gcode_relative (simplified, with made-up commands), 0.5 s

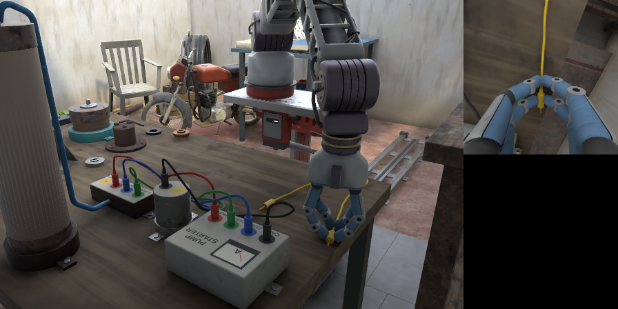R 828 478 15, -4 -1 -100, -31 95 0, 0, tips 19 -4 148, 18 7 147, -18 11 146, -18 -11 145. Camera 1405 703 395, -73 -57 -38, -61 80 -1

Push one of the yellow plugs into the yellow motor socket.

G91 G1 X0.9 Y-2.0 Z45.0 A6.0 B2.5 C-5.2 S0.0
